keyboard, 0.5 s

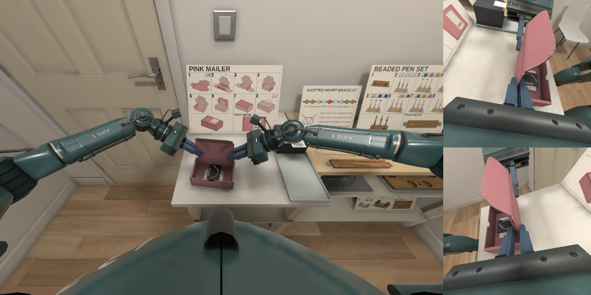R 35 394 341, -82 57 7, 9 1 100, 12. L -80 392 357, 80 59 -11, -14 0 -99, 4. Base. Head 0 46. Camera 476, 0 72 70, 100 0 0

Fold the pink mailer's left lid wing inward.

R> d39 r18 l1 z25 L> w1 x4
